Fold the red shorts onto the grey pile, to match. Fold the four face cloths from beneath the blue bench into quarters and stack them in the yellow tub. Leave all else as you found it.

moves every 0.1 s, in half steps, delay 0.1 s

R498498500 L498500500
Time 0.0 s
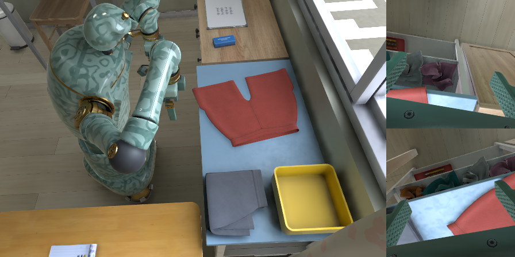C557 R477675393500600499502501600110e454645329 L455690462500600500501500600110e461628533

hold
B502500500
L500498500 B505500500
R500500500 B507500500
B509500500
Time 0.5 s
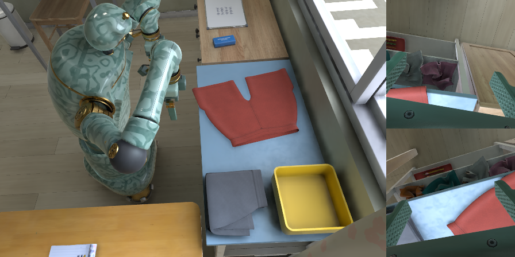C557 R478675393500600499502501600110e455645329 L456690462500600500501500600110e461628533

B511500500
B514500500
B515500500
B517500500
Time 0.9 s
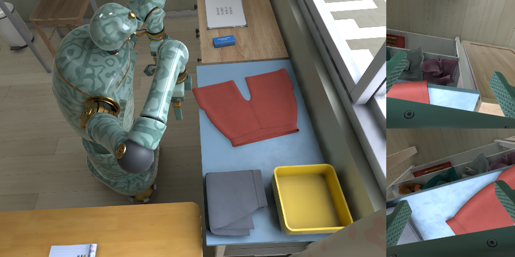C557 R483675393500600499502501600110e459645329 L461690462500600500501500600110e466628533

B518500500
B520500501
R500500500 B521500501
B522500500
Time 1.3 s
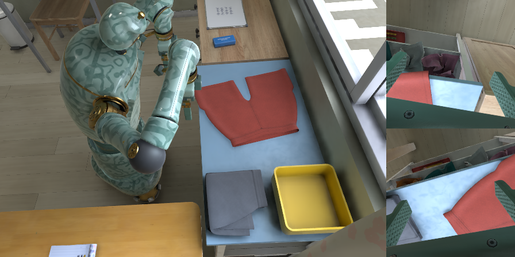C557 R491675393500600499502501600110e467645329 L469690462500600500501500600110e473628533

B522500500
B523500500
B523500500
B523500500
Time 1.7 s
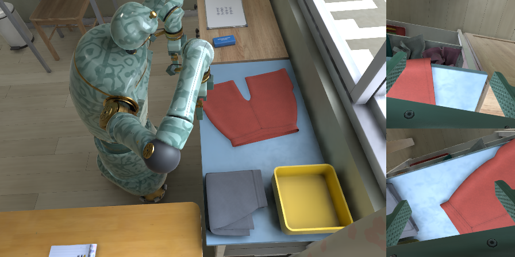C557 R500675392500600499502501600110e476645329 L478690462500600500501500600110e483628533

B523500500
B523500500
B522500501
B520500501
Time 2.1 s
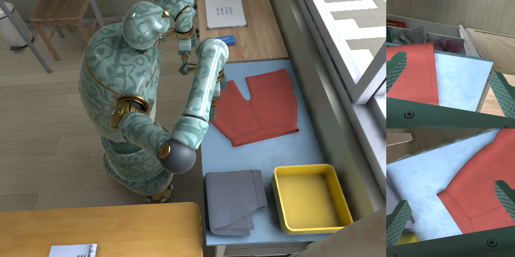C557 R510675392500600499502501600110e486645329 L488690462500600500501500600110e492628533

B519500500
B518500500
B517500500
B514500500
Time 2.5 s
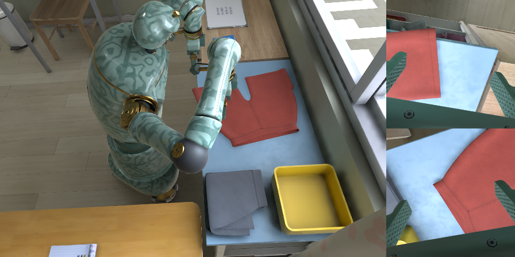C557 R518675392500600499501501600110e494645329 L496690462500600500501500600110e500628533

B512500500
B511500500
B509500500
B506500500
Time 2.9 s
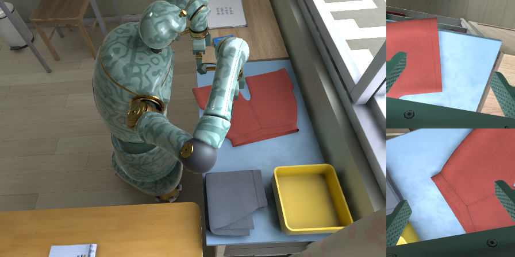C557 R523675392500600499501501600110e500645329 L501690462500600500501500600110e506628533

B504500500
hold
hold
hold
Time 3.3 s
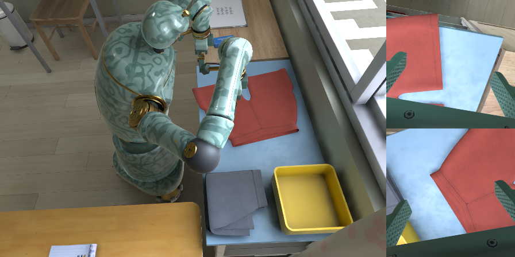C557 R524675392500600499501501600110e501645329 L502690462500600500501500600110e507628533

hold
hold
R498500502
R494500503502502502500
R491500506507504503500e495500497
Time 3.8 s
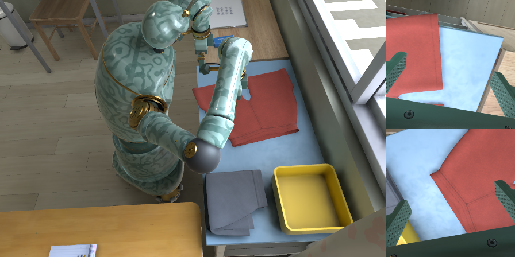C557 R524675392500600499501501600110e502645329 L502690462500600500501500600110e507628533

R489502508509504504500e493498497
R488502512509506506500e493498495
R485502517512508510500e497506492
R479500520516510511500e492504491
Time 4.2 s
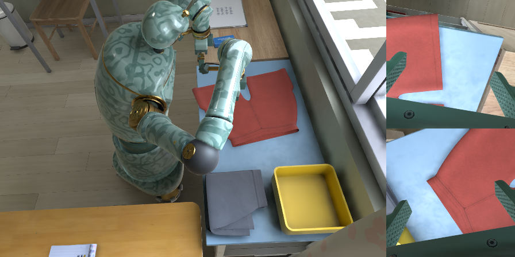C557 R522676394497600504505496600110e500645328 L502690462500600500501500600110e507628533

R476498525519512513500e492504491
R473496529521514514500e490504490
R470494534524516520500e490506488
R466490537527520524500e485504486
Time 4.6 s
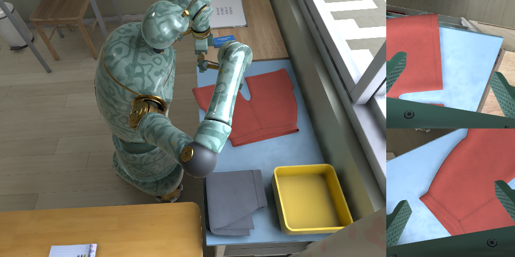C557 R518676399489598517514484598110e499646326 L502690462500600500501500600110e507628533

R461482542529524527500e483504485
R460474546532528533500e487510486
R460464550534532539500e487512484
R461456552535536544500e483510483
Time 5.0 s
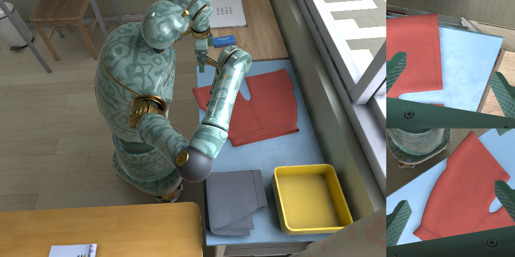C557 R510672407475589539534470589110e496647323 L502690462500600500501500600110e507628533

R463444554536538550500e480510481
R469432551537540558500e480512481
R480420548539544566500e480514481
R490408543538546572500e481514483
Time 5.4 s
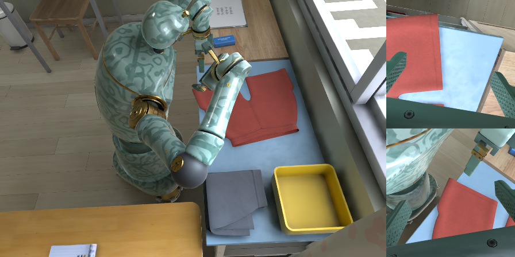C557 R503662418462564567567469568110e493649320 L502690462500600500501500600110e507628533

R503400536535548581500e478514482
R521396527535546589500e478514482
R539396515536546597500e478518482
R557402502536544605500e474516480
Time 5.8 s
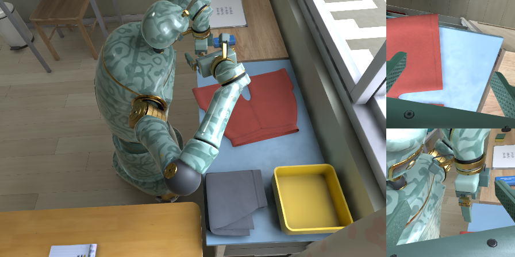C557 R503642426465523591593503536110e488651316 L502690462500600500501500600110e507628533

R575412486537542611500
R591426473536540615500
R603448461537536621500
R611472451539534623500e475518484
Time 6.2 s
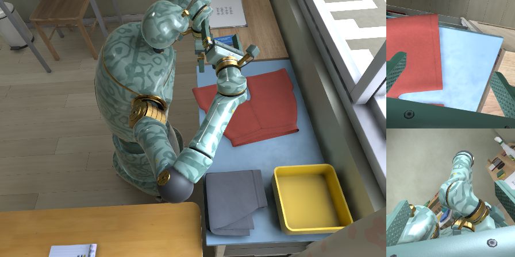C557 R517624425493482598573566517110e484655313 L502690462500600500501500600110e507628533

R616498444539534623500
R617520442536536615500
R619540441527540603500
R612556445514544589500e501492504
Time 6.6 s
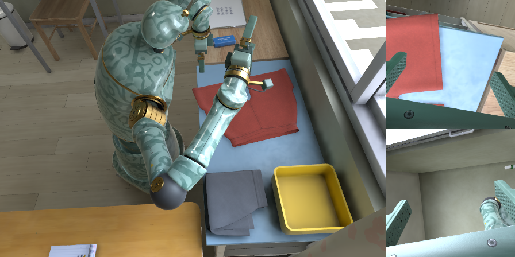C557 R541622415539472588503595530110e479658310 L502690462500600500501500600110e507628533

R595564450502544575500e510488508
R573572456492540569500e514486510
R553578458486534566500e518488511
R530582462481530564500e519484513
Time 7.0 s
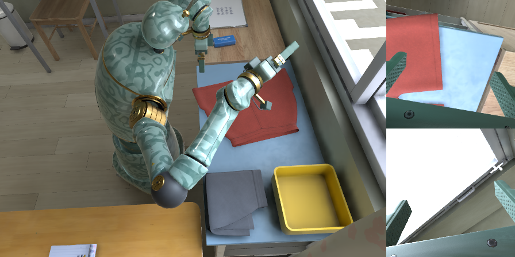C557 R562635404571500570461583540110e481656311 L502690462500600500501500600110e507628533

R510582466479524561500e517482513
R492578469478518559500e515480514
R476574470476514555500e514486512
R465568474475508553500e517486513
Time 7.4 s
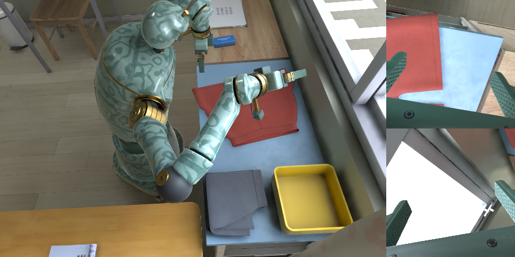C557 R566652397573542554434565538110e484653313 L502690462500600500501500600110e507628533

R459562477473504550500e517486513
R456556480470498546500e519482517
R456554482467492543500e524486518
R461552485466484539500e530490521
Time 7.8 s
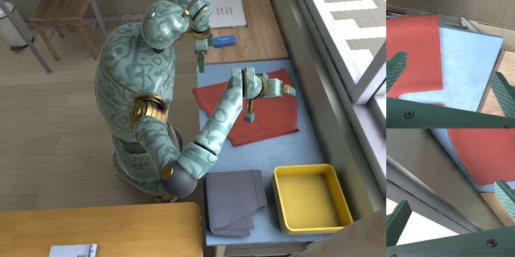C557 R558665392554574540416545531110e487650316 L502690462500600500501500600110e507628533

R465550486464480535500e533488524
R472546489465478531500e536488528
R476540490467476529500e536490528
R480534491470474526500e536494528
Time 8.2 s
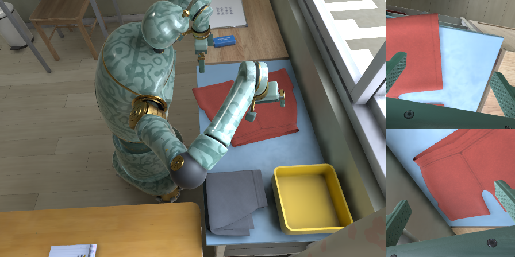C557 R551676389529592525404527510110e493648321 L502690462500600500501500600110e507628533

R482528491474474523500e531494527
R484524493477476518500e527496524
R487518494481480516500e522494522
R489514496486484513500e520498519
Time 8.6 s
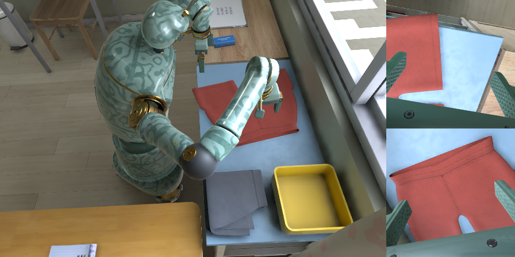C557 R547682387510599510401511489110e500647326 L502690462500600500501500600110e507628533

R493508497490486510500e515500514
R495506497491490508500e510498510
R496504499493492505500
hold
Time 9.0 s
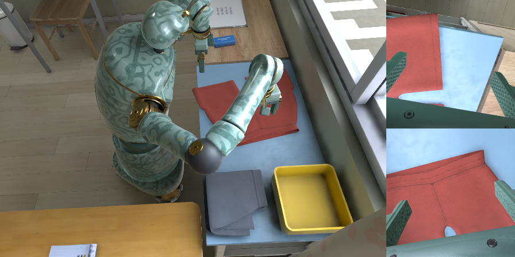C557 R546685386501600501403501478110e503647329 L502690462500600500501500600110e507628533

hold
hold
R511506502500500500460 L527504501500514500460e527532505
R523512504500500500460 L554508504500528500460e544554506
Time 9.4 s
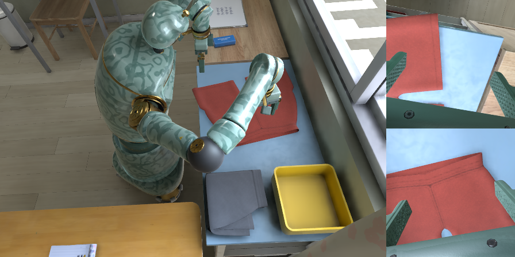C557 R546685386500600500403500476110e504646330 L502690462500600500501500600110e507628533

R532516506500500500460 L570512505500536500460e543558510
R530514507500500500480 L568510506500536500476
R528514507 L564510504500536498500
R530514507 L566512504500534498500e519532503
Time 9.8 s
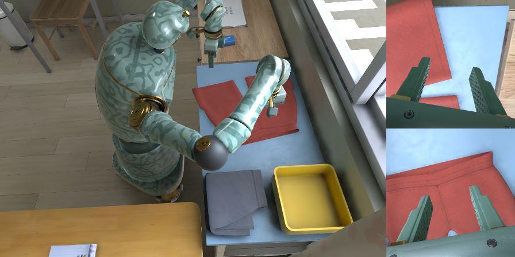C557 R551688387499600500403499476050e507648332 L515692463499600500523500597051e516639534

R530516507 L568512504500534498500
R527514505 L568510504500536498500
R528514507 L566508504500536498500
R530514507 L566510504500534498500
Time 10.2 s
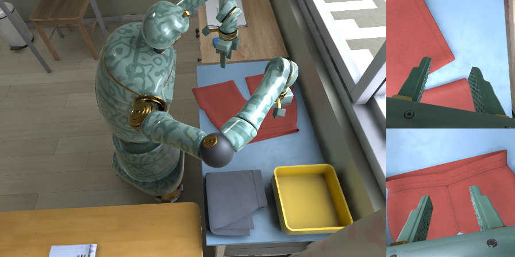C557 R558692388499600500403499476050e511651335 L529694464500600500547500588051e520646535

R528516507 L566512504500534500500
R527516505500502498500 L568510504500536500500
R528514507 L566510506500536498500
R530514507 L566510506500534498500
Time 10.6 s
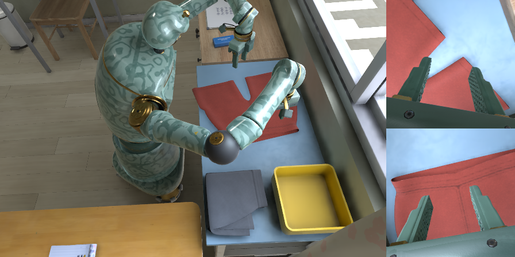C557 R564695390499600500403500476050e515653339 L543697465499600500568501573051e524654533

R530514507 L566510504500534498500
R529516505 L565510502500536498500e519542480
R527514505 L566510504500536498500
R528514507 L566510504500534498500
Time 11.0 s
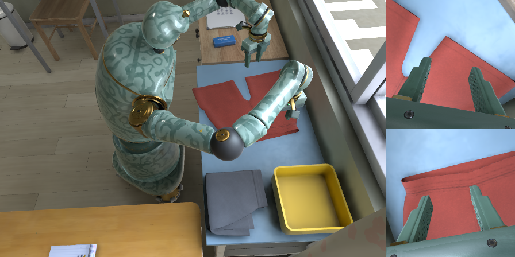C557 R570698391500600500403500477050e519656343 L557699466499600500584501554051e528661529

R528514507 L568510504500534498500
R528516507 L568510504500534498500
R528514507 L568510504499536496500
R528516507 L564510503499534496500
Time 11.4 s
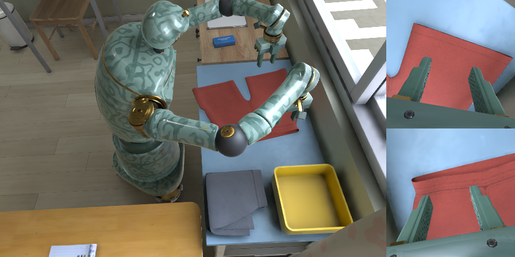C557 R577702393500600500403500477050e522658347 L571702467499600500595501531051e531667523

R525520505 L550518505500520498500
R521524506 L536524508
R520526507 L528526511500500498500
R520526509 L528526509
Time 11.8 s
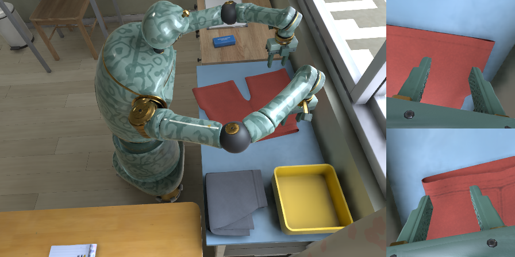C557 R582706394500600500403500477050e525662351 L582706468499600500599501516051e533673516

R520528509 L528526509
R518526509 L526526509
R511518504 L515516505
hold
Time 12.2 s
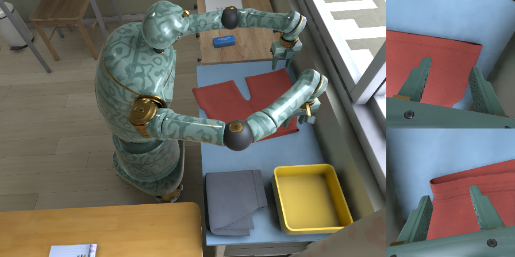C557 R587712396500600500403500477050e527666355 L588712471499600500599501516051e534677514

L498498500
hold
hold
R498498500
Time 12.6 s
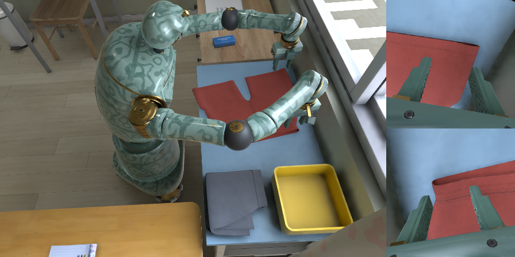C557 R587713396500600500403500477050e527666356 L589713471500600500599500516051e534677513

R496496501 L498496498
hold
hold
hold
R500508502 L504508501
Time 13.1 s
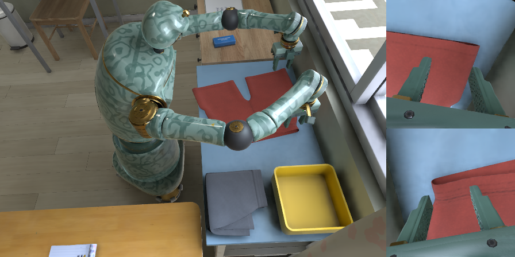C557 R587713396500600500403500477050e527666356 L589713471500600500599500516051e534677513

R501518506 L509518502
R501524508 L511524504e501524492
R501522508 L511522506
R501518504 L507518503
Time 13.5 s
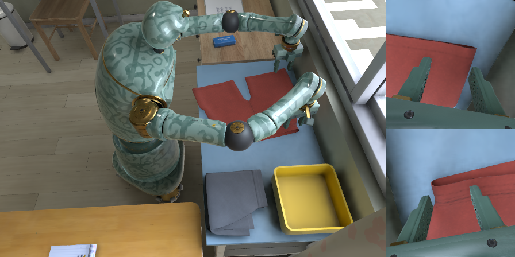C557 R587717397500600500403500477050e528668356 L591716471500600500599500516051e534680512

R498514502 L502514500
R498512500 L498512498
R498512500 L498512500
R500512498 L498512500
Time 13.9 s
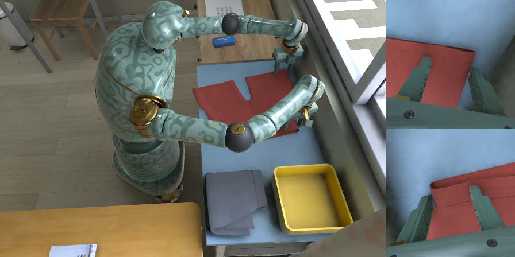C557 R587720398500600500403500477050e528670356 L591720471500600500599500516051e534683511

R500510498 L498512500
R498506500
hold
hold
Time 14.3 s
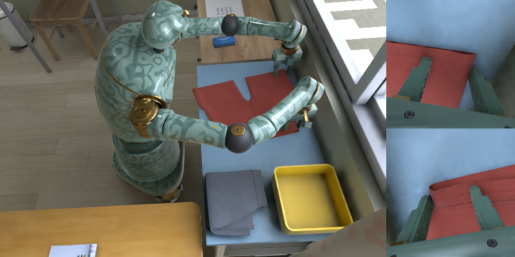C557 R587721397500600500403500477050e528671356 L591722472500600500599500516051e534684512

L500500500
L500502500
hold
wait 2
R500502500500500500492 L500500500500500500492
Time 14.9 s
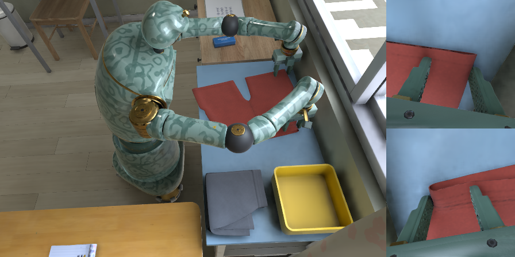C557 R587721397500600500403500477050e528671356 L591722472500600500599500516051e534684512

hold
R500502500500500500492
L498498500
R500502500500500498492
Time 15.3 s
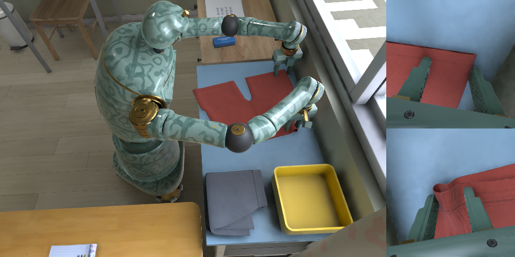C557 R588721397500600500403500477034e528671357 L591722472500600500599500516051e534684511

hold
R498502498500500500492 L500500500500500500492
L500500500500500500492
R500502500500500500492 L500500500500500500492
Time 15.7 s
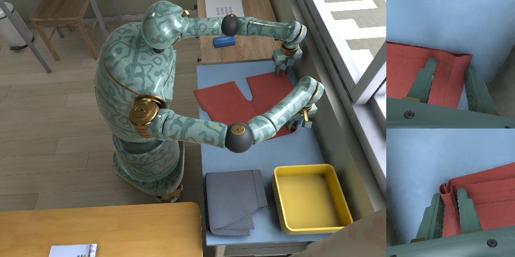C557 R587721398500600500403500477019e528671356 L591722472500600500599500516038e534684512

L500498500500500498492
R500502500500500498495 L500500500500500498492
L498500500500500500492
R500502498500500500497 L498500500500500500492
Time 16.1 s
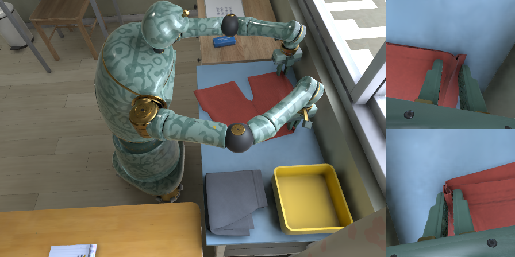C557 R587721398500600500403500477009e528671356 L591722472500600500599500516022e534685512

L500500500500500500492
R500502500500500500497 L500500500500500500494
L500500500500500500495
R500502500500500500497 L500502500500500500497
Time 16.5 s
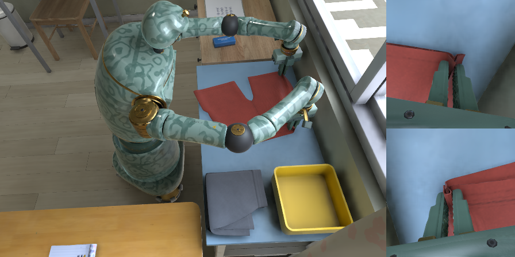C557 R587721398500600500403500477008e528671356 L591722472500600500599500516008e534684512

hold
R500502498500500500497
L498502500500500500497
hold
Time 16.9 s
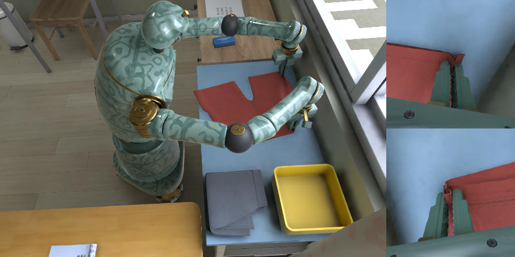C557 R587721397500600500403500477008e528671356 L591722472500600500599500516004e534684512

R500502500
hold
hold
hold
L500502500
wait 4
R498494498500498498500 L496484501
R498488498501498496500 L494466499502500498500
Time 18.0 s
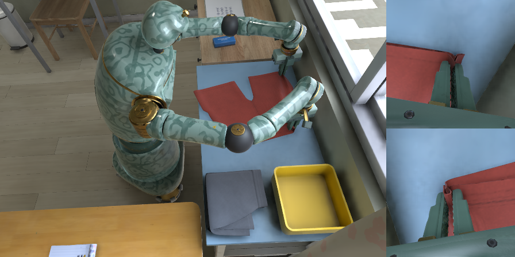C557 R587721398500600500403500477008e528671356 L591722472500600500599500516004e534684512

R498482498501500496497 L494456499501498496500
R496478499501500496500 L491454498501498496500
R495480497501498496500 L490458500501498496500
R495480497501498496500 L489458498501498496500
